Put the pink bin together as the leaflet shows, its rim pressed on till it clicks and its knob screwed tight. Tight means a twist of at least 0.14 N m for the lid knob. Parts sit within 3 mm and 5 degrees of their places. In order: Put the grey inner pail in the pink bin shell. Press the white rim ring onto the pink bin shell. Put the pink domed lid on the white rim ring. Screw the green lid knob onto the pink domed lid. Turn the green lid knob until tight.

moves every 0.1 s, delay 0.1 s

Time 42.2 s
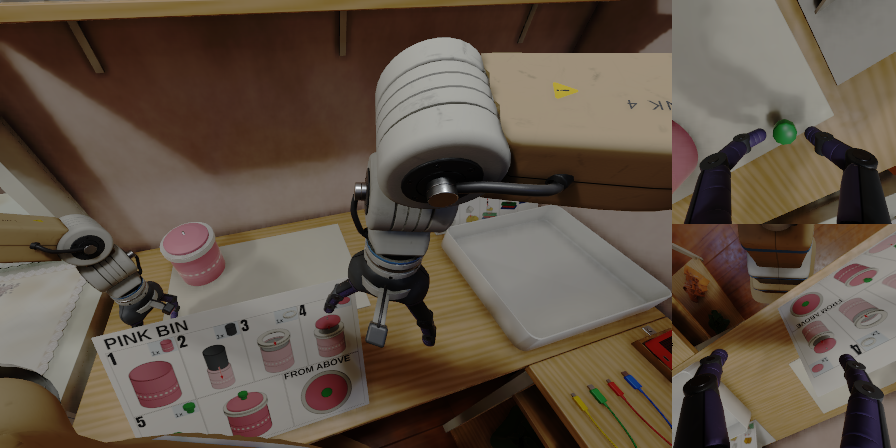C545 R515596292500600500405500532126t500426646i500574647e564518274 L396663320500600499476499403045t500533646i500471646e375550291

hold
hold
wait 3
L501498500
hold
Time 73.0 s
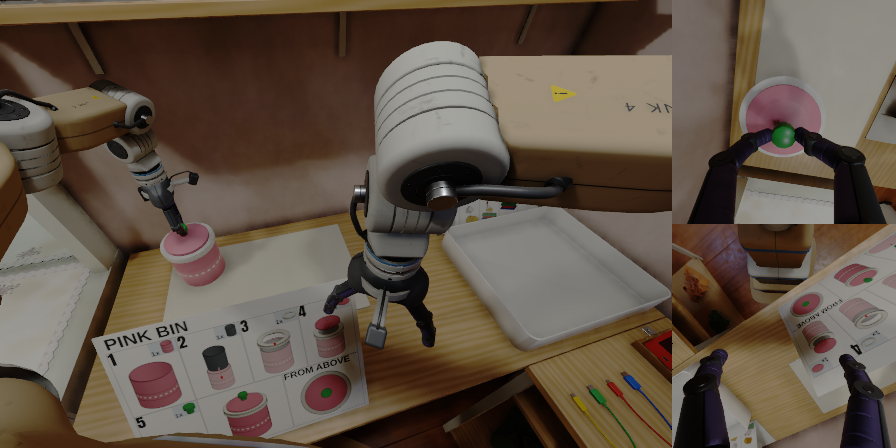C545 R515597292500600500405500532126t500426646i500574647e564518274 L400625368500600499534499406021t500518645i500481646e404539316

L501500497500555500500t500467481
L501500497501556500500
L501500497500554499500
L501500497500555499500e504503503
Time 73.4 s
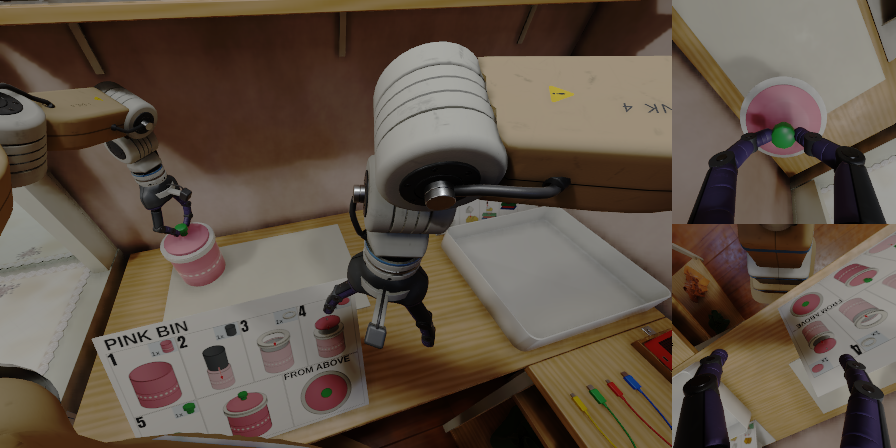C545 R515597292500600500405500532126t500426646i500574647e564518274 L400625368501600500455500411021t500518645i500481646e404537316

L501500498500556500500
L501500497500555500500
L502500497500556500500e505503502
L502500498500556500500
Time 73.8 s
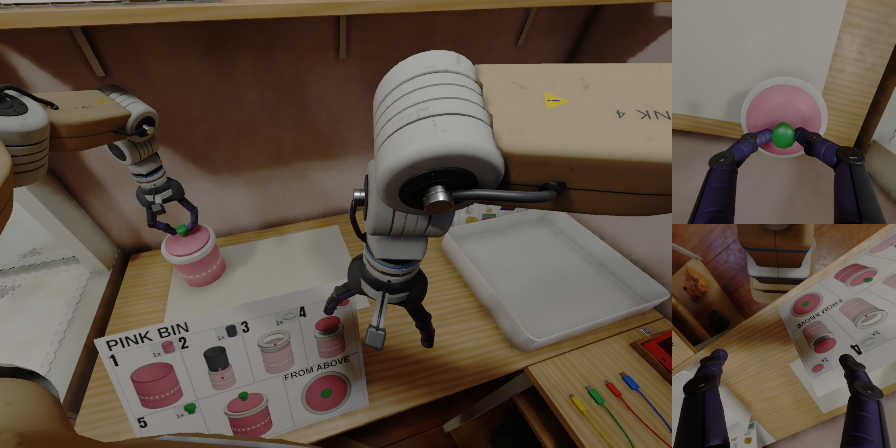C545 R515598292500600500405500532126t500426646i500574647e564519274 L400626368500600499404500473021t500518645i500481646e404537316

L502501498500555499500e504505503
L502501497501555499500
L502500497501555499500e501504500
L502501497500556500500
